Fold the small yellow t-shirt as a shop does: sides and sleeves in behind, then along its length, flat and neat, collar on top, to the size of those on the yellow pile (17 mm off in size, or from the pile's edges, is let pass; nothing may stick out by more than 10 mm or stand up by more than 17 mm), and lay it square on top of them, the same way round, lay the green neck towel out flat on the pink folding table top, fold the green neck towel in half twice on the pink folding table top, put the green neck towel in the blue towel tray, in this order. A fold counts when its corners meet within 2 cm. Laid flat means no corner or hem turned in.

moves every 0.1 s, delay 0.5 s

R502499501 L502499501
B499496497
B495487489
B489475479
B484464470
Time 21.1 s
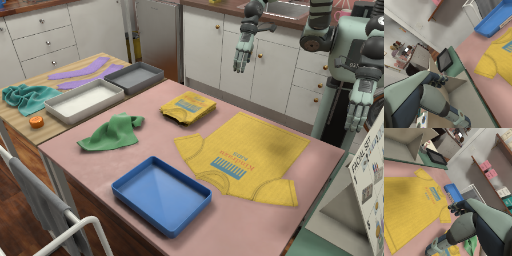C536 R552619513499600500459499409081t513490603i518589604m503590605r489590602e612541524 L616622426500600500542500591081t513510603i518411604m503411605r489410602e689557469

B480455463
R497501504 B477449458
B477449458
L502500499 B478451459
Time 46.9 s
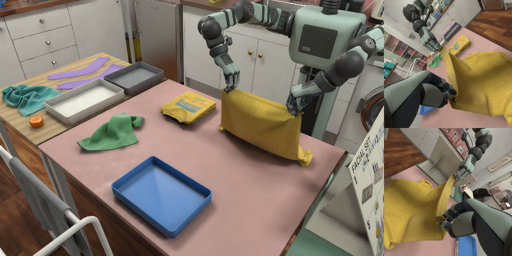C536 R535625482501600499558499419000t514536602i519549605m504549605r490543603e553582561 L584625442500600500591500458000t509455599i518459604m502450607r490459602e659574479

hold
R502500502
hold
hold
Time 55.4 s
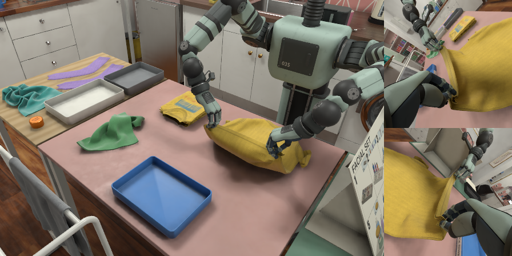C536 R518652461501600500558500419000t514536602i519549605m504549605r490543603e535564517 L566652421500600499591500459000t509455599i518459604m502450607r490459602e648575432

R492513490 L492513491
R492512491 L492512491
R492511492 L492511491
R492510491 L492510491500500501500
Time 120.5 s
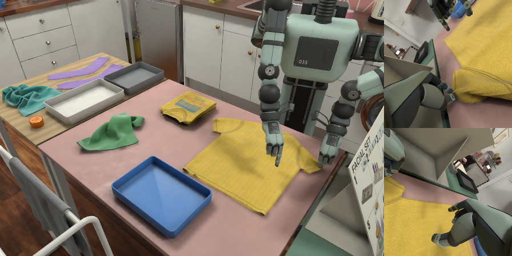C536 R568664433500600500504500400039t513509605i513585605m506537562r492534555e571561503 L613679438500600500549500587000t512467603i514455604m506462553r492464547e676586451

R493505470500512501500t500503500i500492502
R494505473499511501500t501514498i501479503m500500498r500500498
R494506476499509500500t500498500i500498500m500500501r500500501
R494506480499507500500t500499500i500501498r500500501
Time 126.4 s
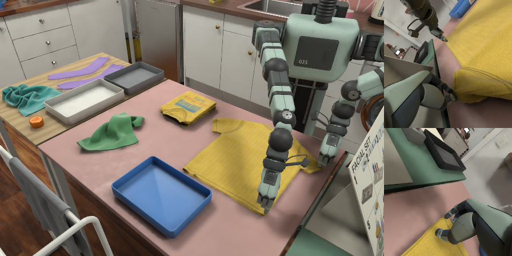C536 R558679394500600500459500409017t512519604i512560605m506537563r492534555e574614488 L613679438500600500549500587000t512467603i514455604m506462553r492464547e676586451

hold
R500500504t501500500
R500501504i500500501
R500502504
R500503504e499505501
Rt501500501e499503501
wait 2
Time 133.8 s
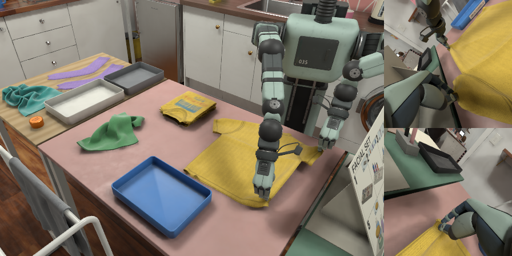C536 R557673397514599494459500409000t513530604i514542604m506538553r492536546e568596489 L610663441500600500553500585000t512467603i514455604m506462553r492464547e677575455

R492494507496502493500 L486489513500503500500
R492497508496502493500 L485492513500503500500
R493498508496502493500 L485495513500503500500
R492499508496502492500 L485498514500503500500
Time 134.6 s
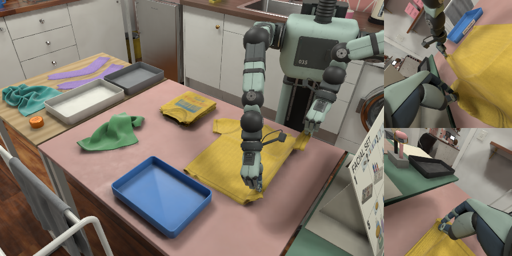C536 R551668402534592482454500411000t512530604i514542604m506538553r492536546e554587494 L598652451500600500560500580000t512467603i514455604m506462553r492464547e668567460

R493500508495502492500 L486501514500504501500
R494500508495502493500 L486501513500503500500e486505502
R494500507496502493500 L487501512500503500500
R494500506496502494500 L488502512500503500500
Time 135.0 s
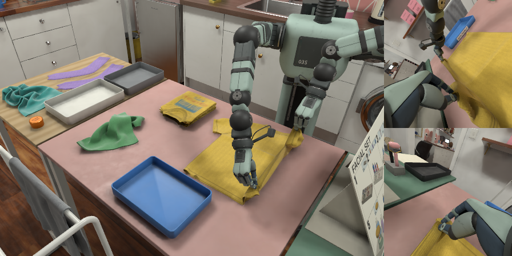C536 R548668404543587476451500413000t512530604i514542604m506538553r492536546e548587497 L592652456500600500563500577000t512467603i514455604m506462553r492464547e662566462

R495501506496502495500 L489505511500503500500
R495503506497501495500 L490507510500504500500
R495503506497501495500 L491508509500504501500
R496503505497501495500 L491509509500503501500
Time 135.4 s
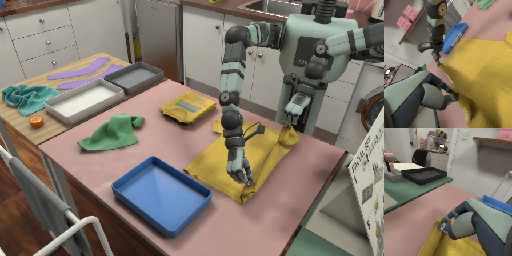C536 R544668407552579468448500415000t512530604i514542604m506538553r492536546e541588500 L585653462500600500567500574000t512467603i514455604m506462553r492464547e656567464

R497503505497501496500 L492510509500503500500
R497503504497501497500 L493510508
R498503504498501497500 L494510507500502500500
R498504504498501497500 L495510506500503500500
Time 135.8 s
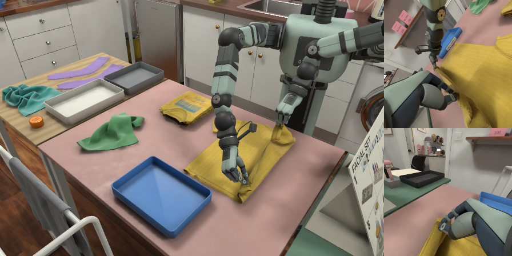C536 R541669409558572462446500416000t512530604i514542604m506538553r492536546e535592504 L579656466500600500572500570000t512467603i514455604m506462553r492464547e649570465

R498503503498501497500 L495509506
R499502502 L496507505500502501500
hold
hold
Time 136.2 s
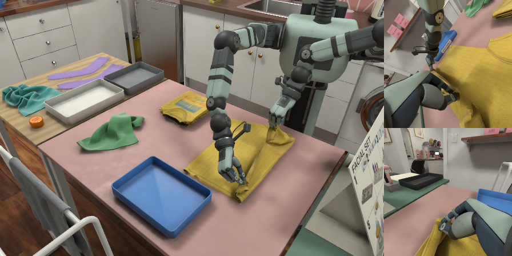C536 R540670411561568459444500417000t512530604i514542604m506538553r492536546e532594505 L576660469500600500574500567000t512467603i514455604m506462553r492464547e645572466

hold
R501499501
L501500501
hold
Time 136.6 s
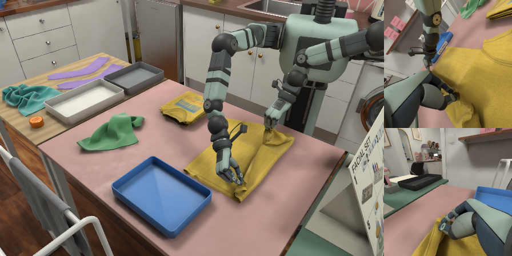C536 R539672411563565457444500417000t512530604i514542604m506538553r492536546e531597506 L573664471500600500576500565000t512467603i514455604m506462553r492464547e642575466

R502499501
L502500500
hold
hold
hold
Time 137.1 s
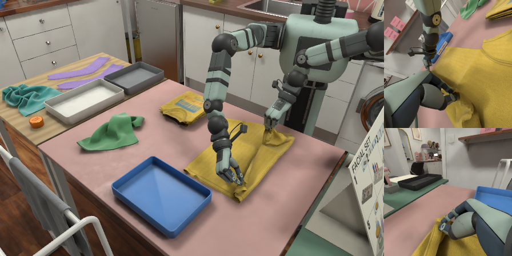C536 R539672412563565457444500417000t512530604i514542604m506538553r492536546e531597506 L573664471500600500576500565000t512467603i514455604m506462553r492464547e642575466

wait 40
R503499500499500499500 L501502502
R504500499498500498500 L500505503500501500500
R503501498498501497500 L499507503
R503501498498501497500 L498508504500501500500
R503501498498500497500 L498509505500502500500
R504501498497500497500 L498509505500502500500
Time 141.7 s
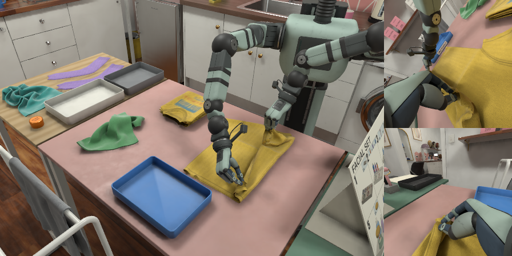C536 R539672412563564457444500417000t512530604i514542604m506538553r492536546e531597506 L574664471500600500576500565000t512467603i514455604m506462553r492464547e642575466

R503502498497500497500 L498509505500502500500e495511498
R502503499498500497500 L497509505
R502503499 L497508505500502500500
R502503499498500498500 L498507505
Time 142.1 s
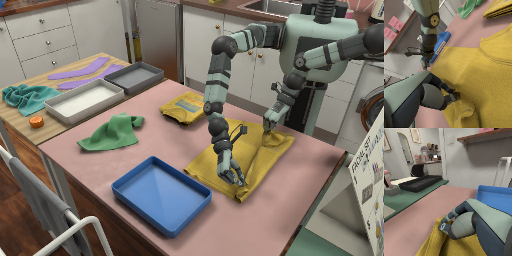C536 R540673410566560455443500418000t512530604i514542604m506538553r492536546e530601506 L572668473500600500577500564000t512467603i514455604m506462553r492464547e640578466

R502502499 L498506505500502501500
R501502500499500499500 L498505504
R502501500 L500503502
hold
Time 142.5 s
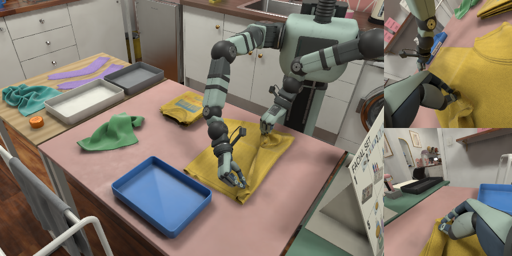C536 R541674409568556453443500418000t512530604i514542604m506538553r492536546e530605506 L571672474500600500579500561000t512467603i514455604m506462553r492464547e637581466

L501499501
hold
L501499501
hold
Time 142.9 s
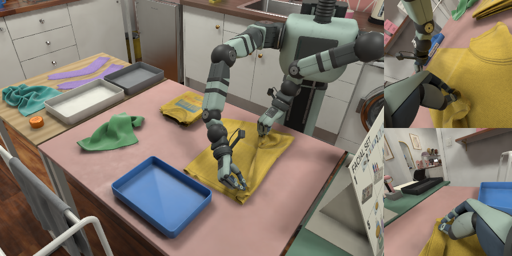C536 R541675409570553452443500418000t512530604i514542604m506538553r492536546e531608506 L569675476500600500580500560000t512467603i514455604m506462553r492464547e636583466

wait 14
R501498501 L502499500
Rt504530485i505475484m500500501r500499501 L504499499t504471484i505526484
Rt502517494i502489494m500499504r500499504 L504499498t503478490i504520490m500500502r500501501
R500498501t501504500i500503500m500499507r500498508 L504498498t501492497i501507497m500501503r500502505
Rt500498501i498508501m500500505r500499506 Lt500504501i499496501m500501508r500502506
Rt500499501m499500505r500499505 L502499500i499495501m500501505
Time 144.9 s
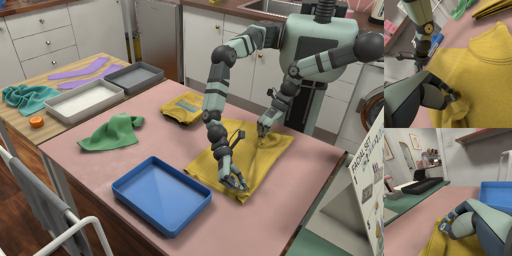C536 R541675409570553452443500418000t512530604i514542604m506538553r492536546e531608506 L569675476500600500580500560000t512467603i514455604m506462553r492464547e636583466

R501498502t500494500i497509501m499500504 Lt501508501i499492501r500500504
Rt500496500i499505500 Li499493501m500500502
Rr500500501 L501498501t500504500i499497500
Ri500501500 Lt500501500i500499500
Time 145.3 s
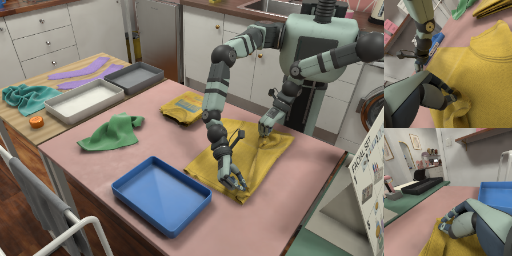C536 R541675409570553452443500418000t513531604i515545605m506537558r492534552e530607506 L571675475500600500580500560000t512467604i514455604m506463555r492466550e637583466

Ri500500501 Lt500499500m499500502
Rt500498500i500501500 Lt500501500i500499500
R501499501t500497500i500502500 Lt500502500i500498500
hold
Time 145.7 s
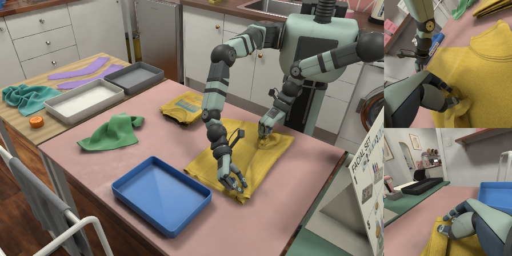C536 R541675409570553452443500418006t512527605i513553605m505537563r492534555e530607506 L571675475500600500580500560006t513474605i513447605m506463560r492466555e637583465

R501498501
Lt500501500i500498500
Rt500497500i499504500 Lt500503500i499496500
hold
R501499501i500503500
Li500499500
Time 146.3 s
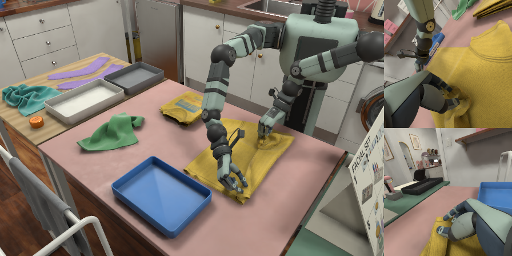C536 R541675409570553452443500418009t512524605i513554605m505537563r492534555e530607506 L571674475500600500580500560009t513476605i513446605m505463563r492466555e637583465

hold
R501498501 Lt500501500i500499500
Rt501497500i500503500 L502498501t500503500i500497500
hold
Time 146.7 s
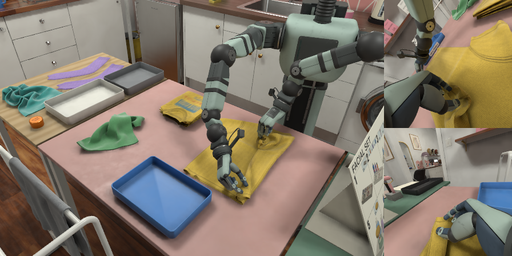C536 R541675409570553452443500418013t512521605i512557605m505537563r492534555e530607506 L571674475500600500580500560013t512479605i512442605m505463563r492466555e637583465

R501499502
Rt500499500 L501499500
hold
Rt500499500i500501500 Lt501501500i500499500
R501498501t500498500i500502500 Lt501502500i500498500
Ri500501500 L501499501t500501500i500499500
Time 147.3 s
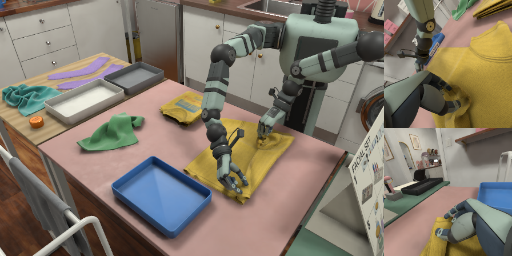C536 R540675409570553452443500418017t513519605i513560606m505537563r492534555e530607506 L571674475500600500580500560017t512481605i513440605m505463563r492466555e637582466

R501498501t500497500i500502500 Lt500503500i500498500
R500498501t500498500 L501498501t500502500
R500497502i499501500
R500496503501499501500 L501497500
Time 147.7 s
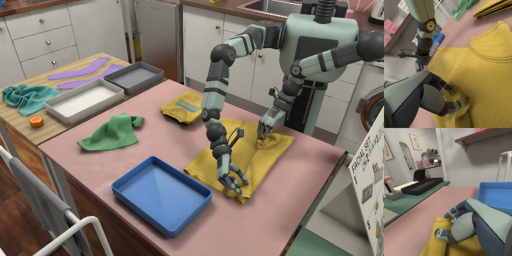C536 R540674409570553452443500418019t513518605i513562606m505537563r492534555e530607506 L571674475500600500580500560019t513482605i513439605m505463563r492466555e637582465

R500495503501498502500 L502496500500501500500
R500495503502497503500 L502495500500502500500
R500494504503496504500 L501494499500502500500
R500492505503495506500 L501493498500502500500
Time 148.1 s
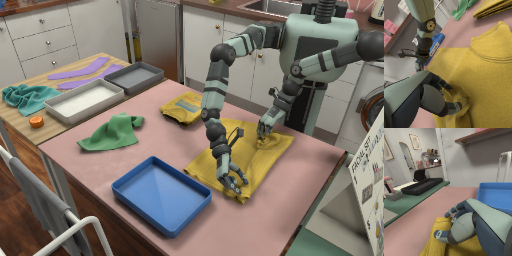C536 R540674409570553452443500418022t513515605i513563606m505537563r492534555e530606506 L571674475500600500580500560022t513485605i513437605m505463563r492466555e637582466

R499491507504494507500 L501492498500502500500
R499490507505493508500 L501491499500503500500
R499489507505492509500 L501490498499504500500
R499488508505491510500 L502490497500504500500
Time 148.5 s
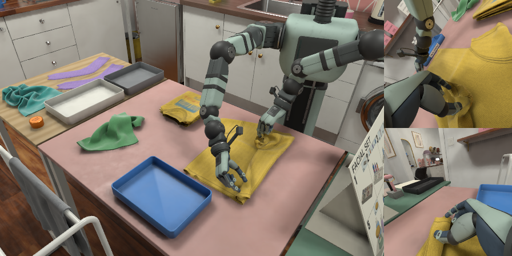C536 R539673411569557456446500416022t513515605i512563606m505537563r492534555e529604507 L571672475500600500581500558022t513485605i513437605m505463563r492466555e638581465

R500488508505491511500 L502490497500504500500
R500488509505490512500 L502489497500504500500
R499487510504490513500 L502488497500504500500
R499487510504489513500 L501487497500505501500
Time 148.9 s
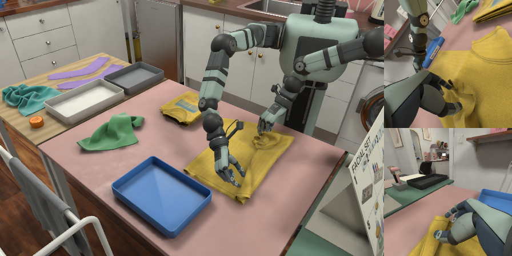C536 R538669414566568468456500410022t513515605i512563606m505537563r492534555e530596507 L571668473500600500584500554022t513485605i513437605m505463563r492466555e641578465

R499486510504489514500 L501487496500505501500
R499486509503490514500 L501488496500504500500
R500491507502493509500 L502492498500503500500
L501497500500501500500
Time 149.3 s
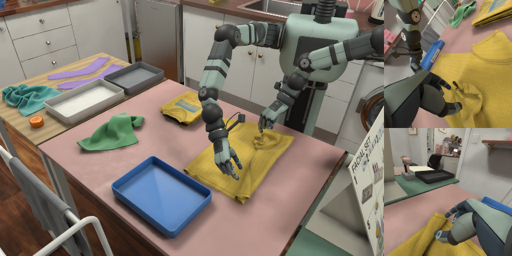C536 R537664418556581482470500405022t513515605i512563606m505537563r492534555e533587506 L571664472500600500587500549022t513485605i513437605m505463563r492466555e645575464

hold
hold
hold
L502499501
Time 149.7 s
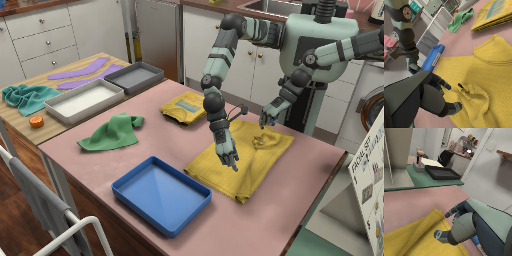C536 R536660421542590492482499402022t513515605i512563606m505537563r492534555e537580506 L571659470500600500590500543022t513485605i513437605m505463563r492466555e648573463

R503499501
L502498501
R502499500 L502499501
hold
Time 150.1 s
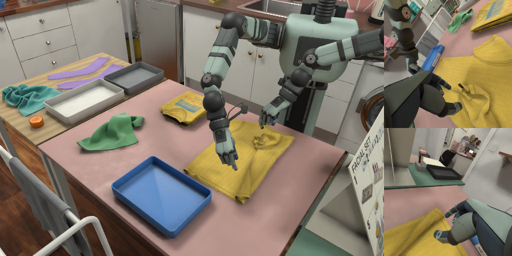C536 R535660422541591493484500401022t513515605i512563606m505537563r492534555e538579506 L571659470500600500590500543022t513485605i513437605m505463563r492466555e649573463

hold
hold
R504499499500501501500 L502499501500503500500t500499500i500501500
R506499497500502502500t500501500i500499500 L503500501500506500500t500497500i500502500e507506494
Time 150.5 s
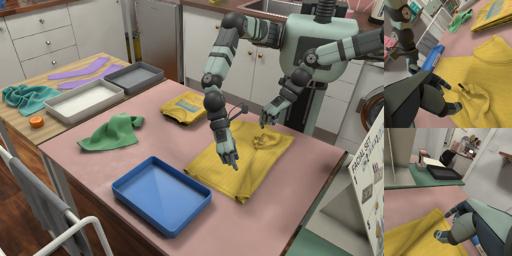C536 R536660422542591493484500401022t513515605i512563606m505537563r492534555e538579506 L571659470500600500590500543022t513485605i513437605m505463563r492466555e649573463

R508499496501502503500 L504500500500507501500t500496499i500504499
R508499495501502504500t500502500i500498500 L504500500500508501500t501487498i501512498m500500498r500500498
R508500495500502504500 L503501500500509500500t500498500i500502500m501500500r500500501
R508500495500502504500i500498500 L503502501500510500500t500496500i500504500r500501500
R509501495501502504500t500501500 L503502501500510501500t500487497i501512497m500500498r500500499
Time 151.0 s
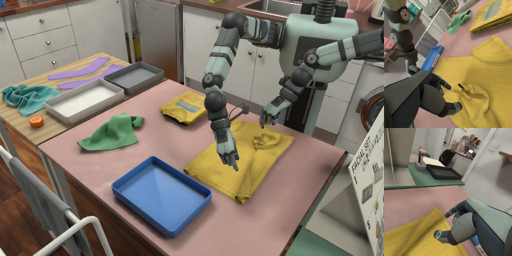C536 R536660421541591493483500402022t513515605i512563606m505537563r492534555e538579506 L571659470500600500592500540022t513484605i513437605m505463563r492466555e649573463

R509501495501502504500t500501500i500498500 L504502500500510501500t499500500i499501500m500500501r500500501
R509501494501502504500t500503499i500496499 L504502500500511500500t500499500i500501500m499500500r500500501
R509502494501503505500t500508498i501491498m500500498r500500498 L503502501500511501500t501494499i501505499m500500499r500500499
R508503494501503505500t500501500i500498500m501500500r500499500 L503504501500512501500t500501501i500500501m500500501r500500501
